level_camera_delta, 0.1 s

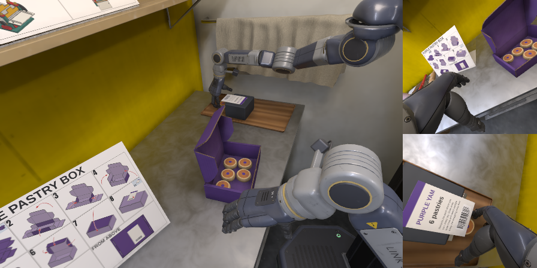R 53 589 1067, 34 84 42, -68 53 -50, 96, tips 15 -12 123, 24 106 124, 7 106 126, -10 40 66, -21 39 60. L 66 446 248, 0 100 0, 92 0 -40, 96, tips 15 12 123, 21 -106 124, 4 -106 125, -13 -107 122, -28 -104 102. Base. Camera 640, -7 61 79, 99 12 0

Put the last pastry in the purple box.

R508500509500500500500t500500500i500499500m500499500r500500500l500500499 L500500500i500501500m500501500r500500499l499500500
